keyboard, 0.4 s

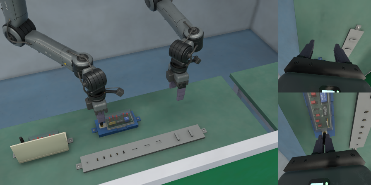R -165 897 766, 0 100 0, 35 0 -94, 11. L 147 852 870, 0 100 0, 32 0 -95, 67. Base. Camera 969, -1 70 71, 100 1 0

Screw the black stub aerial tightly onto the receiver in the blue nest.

R> w1 e50 x3
